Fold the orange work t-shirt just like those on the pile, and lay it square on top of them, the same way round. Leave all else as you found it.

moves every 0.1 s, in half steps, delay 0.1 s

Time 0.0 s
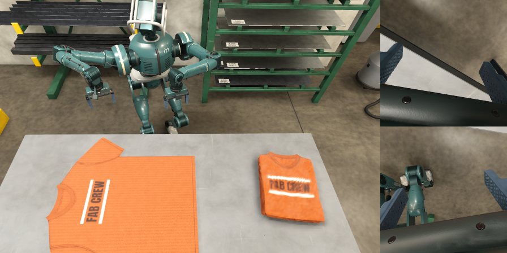C551 R387750482500600501408500462110e332704533 L487756490500600499592500539110e540716542

hold
E510500
E534500
E568500
E599500
E619500
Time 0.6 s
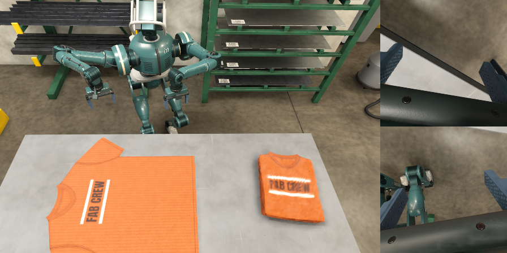C551 R387750482500600501408500462110e332704533 L487756490500600499592501539110e540716542

E621500
E606500
E576500
hold
hold
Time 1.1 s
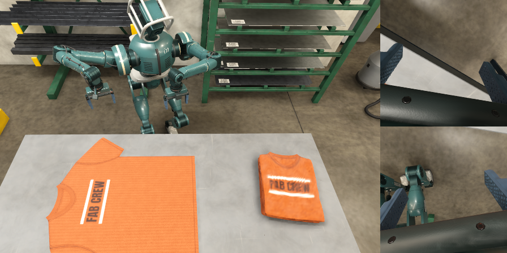C551 R387750482500600501408500462110e332704533 L487756490500600499592500539110e540716542

hold
hold
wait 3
E491507
E467528
E435556
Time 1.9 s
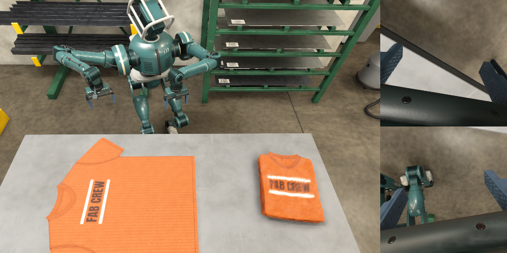C551 R387750482500600501408500462110e332704533 L487756490500600499592500539110e540716542

E405582
E390595
E394592
E418571
hold
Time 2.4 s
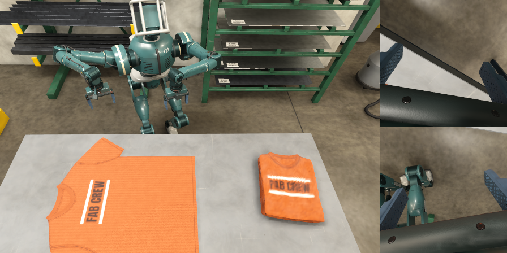C551 R387750482500600501408500462110e332704533 L487756490500600499592501539110e540716542

hold
hold
hold
hold
hold
hold
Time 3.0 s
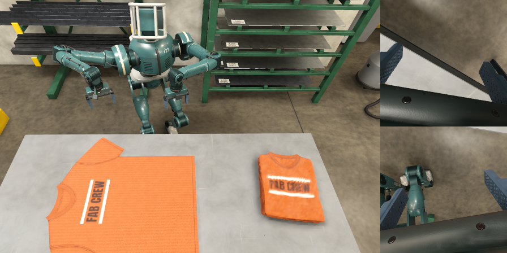C551 R387750482500600501408500462110e332704533 L487756490500600499592500539110e540716542

R500498500 L500498500
R500492500e500492500 L500492500e500492500
R500482500e500480500 L500482500e500480500
R500470500e500470500 L500470500e500470500
R500460500e500462500 L500460500e500462500
R500452500e502454500 L500452500e498456500
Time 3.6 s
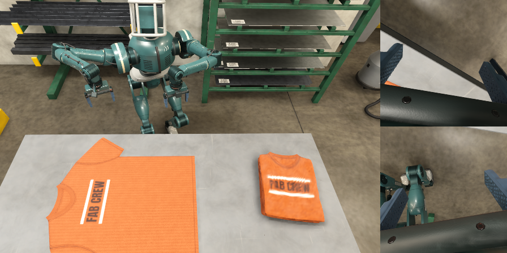C551 R387745482500600501408500462110e332700533 L487751490500600499592500539110e540712542

R500450500e502452502 L500450500e498454500
R500454500e500458500 L500454500e500456500
R500456500e500458500 L500456500e500456500
R500458500e500458500 L500458500e500458500
R500460500e500458500 L500460500e500460500
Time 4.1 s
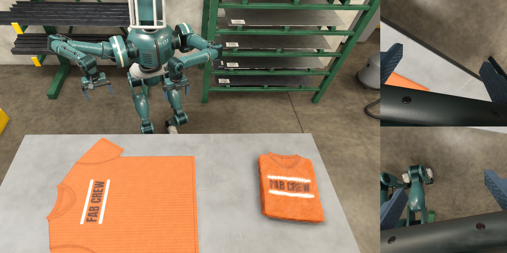C551 R387733482500600501408500462110e332688533 L487739490500600499592500539110e540700542

R500460500e500458500 L500460500e500458500
R500458500e500458500 L500458500e500458500
R500456500e500458500 L500456500e500458500
R500460500e500460500 L500460500e500458500
R500460500e500460500 L500460500e500460500
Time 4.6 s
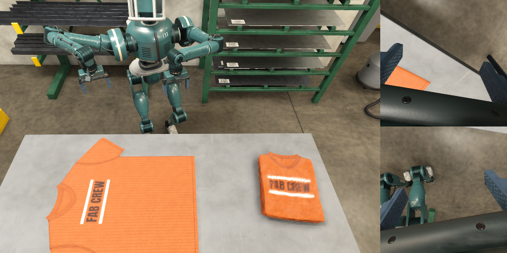C551 R387721482500600501408500462110e332676533 L487727490500600499592501539110e540689542

R500460500e500460500 L500460500e500460500
R500460500e500460500 L500460500e500460500
R500462500e500460500 L500462500e500460500
R500460500e500460500 L500460500e500460500
R500460500e500460500 L500460500e500460500
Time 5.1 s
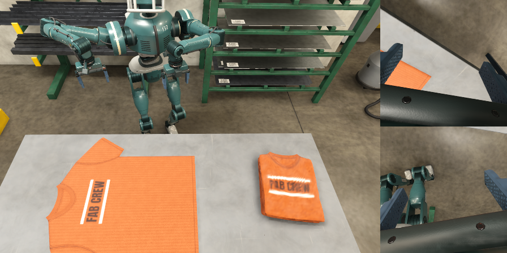C551 R387710482500600501408500462110e332666533 L487716490500600499592500539110e540678542

R500462500e500462500 L500462500e500462500
R500464500e500462500 L500464500e500462500
R500468500e498466498 L500468500e502464500
R500478500e498472498 L500478500e502472500
R500490500e498486498 L500490500
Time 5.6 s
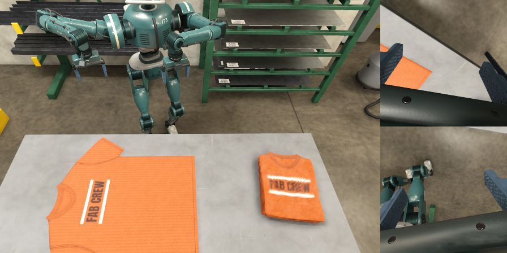C551 R387701482500600501408500462110e332655533 L487706490500600499592501539110e540668542

L500498500
R500500500
hold
hold
hold
B504497495
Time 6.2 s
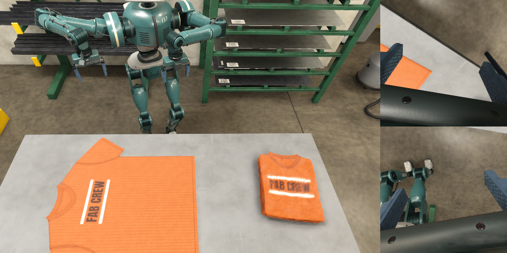C551 R387700482500600501408500462110e332654532 L487706490500600499592500539110e540666542

B513491483
B523483469
B532475457
B539469449
B544466443
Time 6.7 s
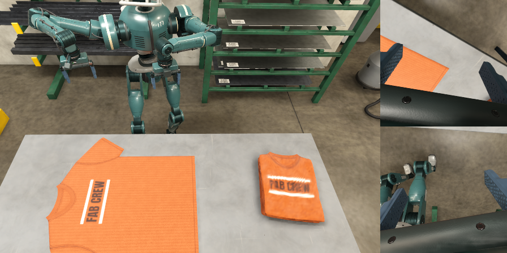C551 R372700476500600500404500471110e324654532 L472706474500600499596501529110e533666524

B545465440
B544466441
B540468446
B534473454
B526480465
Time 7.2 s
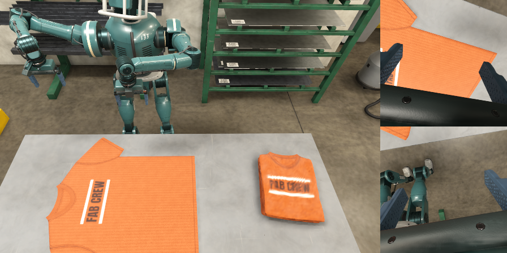C551 R338700465500600501400500492110e303654531 L436706443500600500600500508110e506666479

B516488478
hold
hold
hold
hold
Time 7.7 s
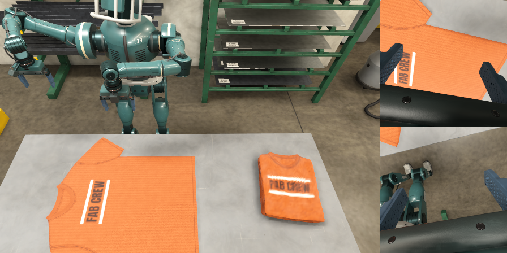C551 R330700465500600501400500498110e297654532 L426706437500600499600500503110e495666465

hold
hold
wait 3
E502497
E518479
E543451
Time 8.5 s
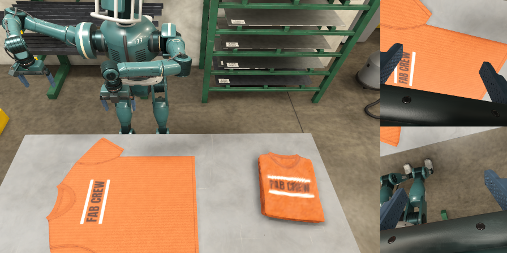C551 R330700465500600501400500498110e297654532 L426706437500600499600500503110e495666466

E567424
E576414
E564427
hold
hold
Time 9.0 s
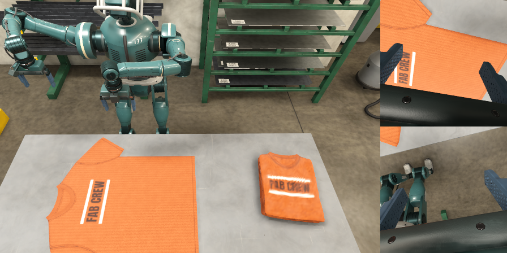C551 R330700465500600501400500498110e297654532 L426706437500600499600500503110e495666466

hold
hold
hold
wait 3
L496502502502500502500
L490504504504500506500
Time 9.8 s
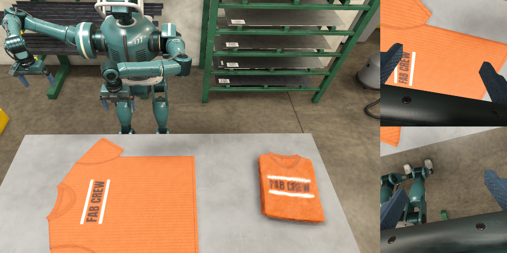C551 R330700465500600501400500498110e297654532 L426706437500600499600500503110e495666466

L482506508508498512500e504504500
L474506513512496518500e506504500
L466506517515494524500e510510500
L458504519519492530500e510514498
L451500521523490537500e512514498
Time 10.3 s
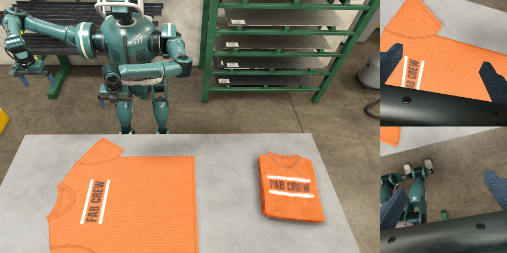C551 R330700465500600501400500498110e297654532 L421707439486599508599513506110e496668465

L443492521525488541500e512518498
L439484521529482545500e514522498
L436472514533478549500e518524500
L436462506539472553500e520528500
L438450495543466555500e520528500
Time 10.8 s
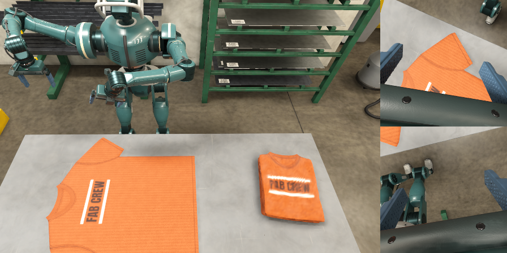C551 R330700465500600501400500498110e297654532 L405704444448582526585545527110e500673465

L445438477547460557500e522526503
L455430457549456557500e524530505
L472426433555450555500e524538505
Re500498500 L488430410559444555500e524536505
L509442386563438553500e526536507
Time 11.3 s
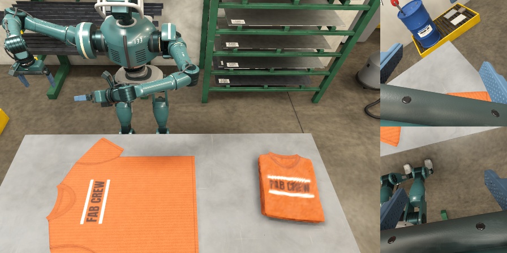C551 R330700465500600501400500498110e297654532 L392687436408531523537555575110e505680466

L531462367569434548500e526534509
L558484351573430544500e528534511
L580518344577428540500e528536513
L602554346581428536500e528538515
L617592359585428532500e526536515
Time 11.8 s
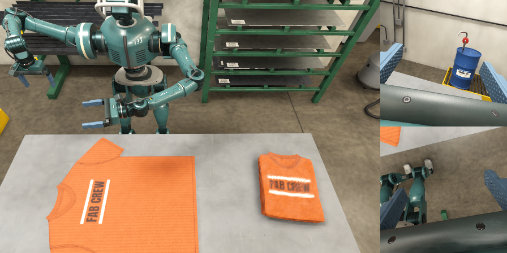C551 R330700465500600501400500498110e297654532 L400679404404492474473505596110e512689468

L629626381587428526500
L636656411590432520500
L639666441590434518500e524530517
L641660465586434514500e520528516
L638634485578438508500e516518512
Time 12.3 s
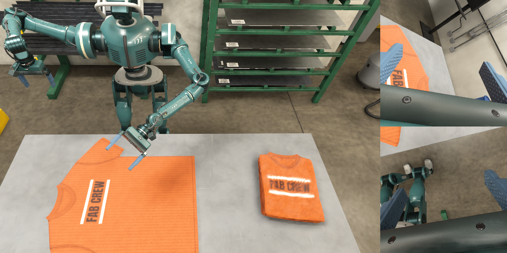C551 R330700465500600501400500498110e297654532 L437714372445523420433431526110e518697472

L638606499570440506500e514508510
L632588513564442506500
L621578531562444505500
L607570547560450505500
L591560558556454505500
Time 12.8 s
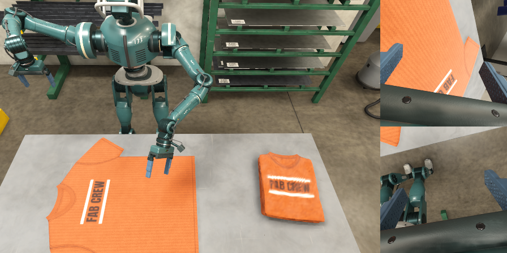C551 R330700465500600501400500498110e297654532 L473743373484571432447435445110e522700475

L579548564552458505500
L568534566548462505500
L559522561544466505500
L551510555540470503500e502502504
L543502549534474503500
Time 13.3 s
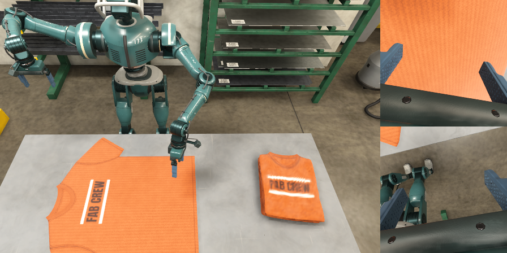C551 R330700465500600501400500498110e297654532 L493755390499595469479469407110e525699476

L537498545530478503500
L531494539524480501500
L523494533520484500500
L517494524516488502500
L510496516512492502500
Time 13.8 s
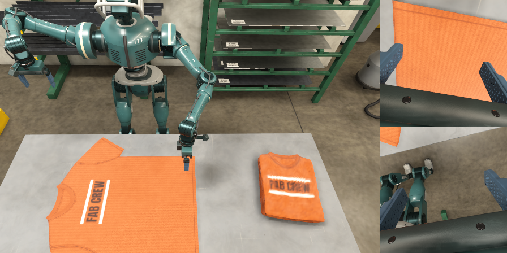C551 R330700465500600501400500498110e297654532 L503754402501600494499494400110e526698477

L506498510508494500500
L502498506
hold
L500500500
hold
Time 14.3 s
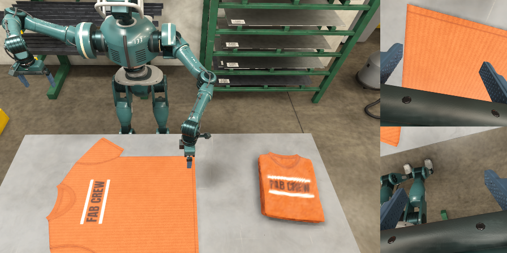C551 R330700465500600501400500498110e297654532 L504753404500600500504500400110e526698477

hold
R498500500
R492502496498500498500
R484506492496498494500
R474512485494498490500e488530508
R464518479494496486500e486538510
R457528475492494484500e484550508
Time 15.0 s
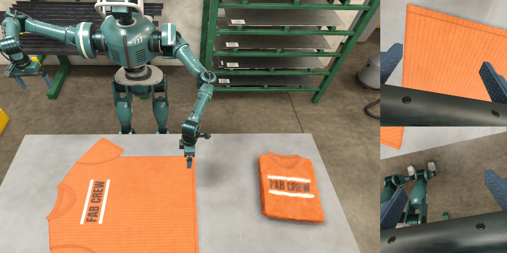C551 R326702462506600498400505496110e295658533 L504753404500600500504500400110e525698477

R453540471490490482500e482566504
R453550467488488482500e484576496
R459564461488484482500e486586486
R469578453490478482500e493592474
R483590446490472484500e499594458
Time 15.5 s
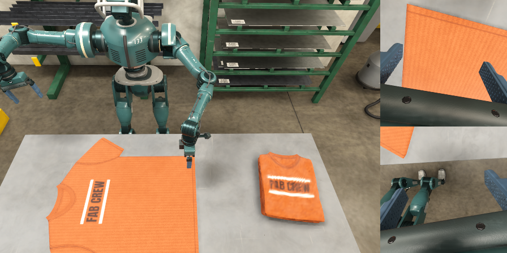C551 R315713455522597491403520486110e291676532 L504753404500600500504500400110e525698477

R501600438490468486500e509592446
R522600428488460490500e520586432
R542598425488454494500e530576419
R560592421490450498500e538558411
R574582420490444504500e548544401
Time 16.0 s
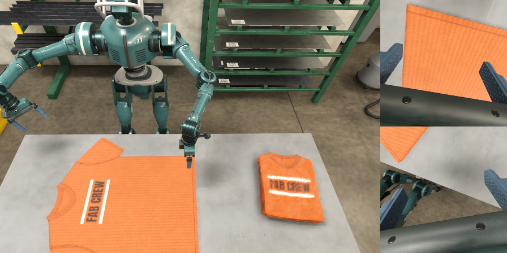C551 R317740439537593494417530453110e294700516 L504753404500600500504500400110e525698477

R582566420488442510500e554530401
R584552422486440514500e560516403
R580536424486440518500e564500407
R574520430487442522500e566486414
R564506435487446524500e564476421
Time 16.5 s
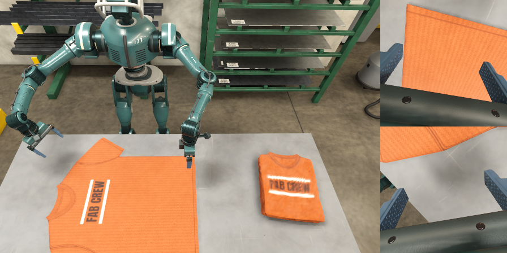C551 R341757416529596504457517411110e310707490 L504753404500600500504500400110e525698477

R553496441487450526500e560472435
R543488447487456526500e553468447
R533484455489464522500e547472457
R523482465492472518500e539478467
R517484474494480514500e529482477
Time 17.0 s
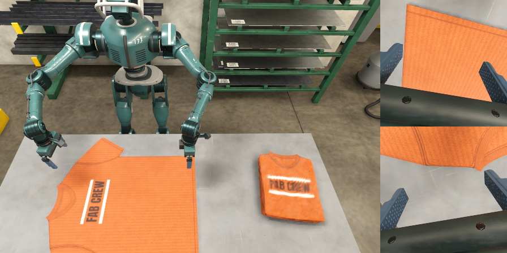C551 R353755402506600502495503400110e325700473 L504753404500600500504500400110e525698477

R510488484496488510500e516486488
R504496492498494506500
hold
hold
R500500500500500500493 L500502500500500500493
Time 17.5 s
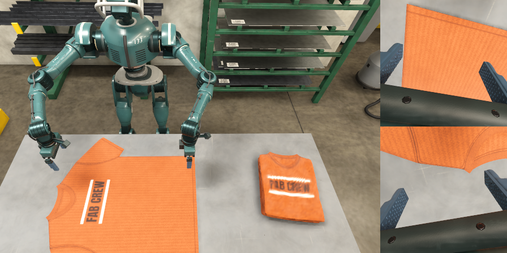C551 R355753399500600500504500400110e330697470 L504753404500600500504500400110e525698477

R500506500 L502508500
R500516500500500498490 L504516498500500500488
R500532498 L504530498
R498544498500502500494 L506544498500502500494
R498556498 L510556496
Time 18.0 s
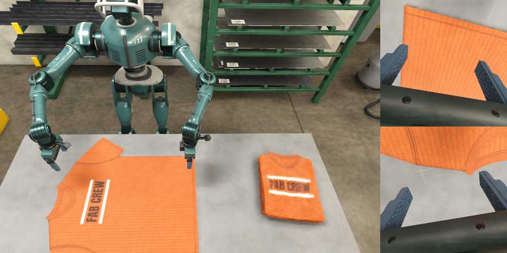C551 R355758399500600500503500400092e330698470 L505758404500600500503500400092e525699477

R498562498498500500493 L510562496500500500493
R498568498498500500500 L510568496
R498570498500502500494 L510570494498500500494
R498568498 L510570494
R498564498500500500493 L510566496500502498493
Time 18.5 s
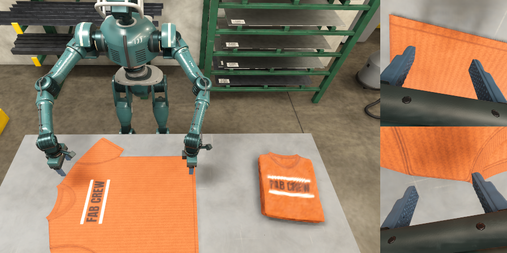C551 R354774399500600500503500400077e334706470 L507774403500600500503500400077e521707476

R498558498498500500500 L510558496
R498548498498500500493 L508550496500500500494
R498534498 L506536498
R500522498 L504522500
R500510500500502500500 L502510498
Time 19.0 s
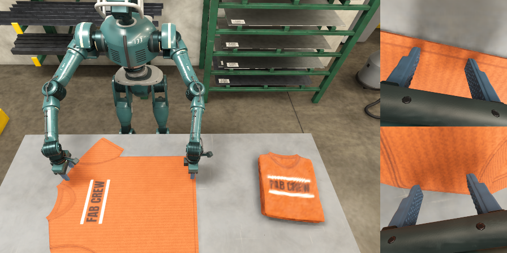C551 R354789398500600500502500400063e340712470 L509789402500600500502500400064e513713474

hold
hold
hold
R500502500
R500506500 L500506502
R500512498 L498512504
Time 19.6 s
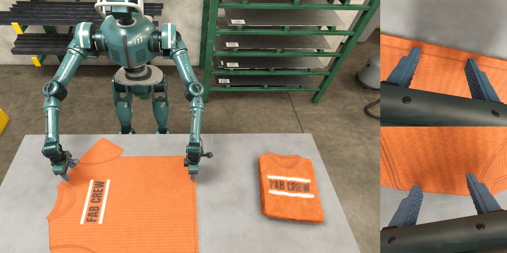C551 R354790399500600500502500400063e340712470 L510790402500600500502500400064e511713474

R500514498 L498516504
R500514500 L498516504
R500512500 L496514504
R500510498 L498512504
R500508498 L498510504
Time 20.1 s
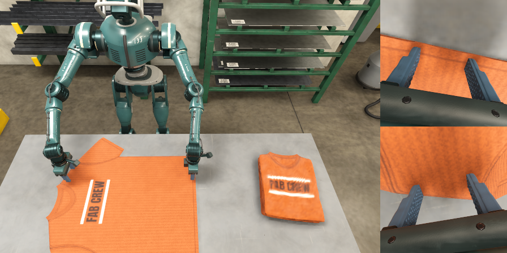C551 R354793399501600500502500400063e343714469 L509791402500600500502500400064e511714474

R500508498
R502508498 L498508502
R500508500
R500508500
hold
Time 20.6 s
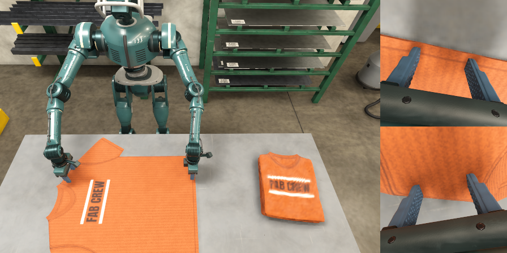C551 R354794399501600500502500400063e344714469 L509791402500600500502500400064e511714474

hold
L498510502
hold
L498508502
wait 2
R500508498498500500494 L500508502500500500493
L500510502
R500508500
hold
R500508500500500500495 L500508502500500500495
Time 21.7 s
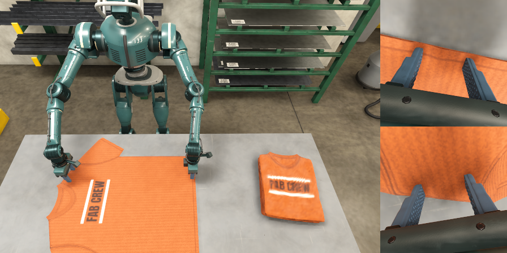C551 R354794399501600500502500400058e344714469 L509791402500600500502500400058e511714474

hold
hold
hold
R500508498498500502495 L500510500500500500495
hold
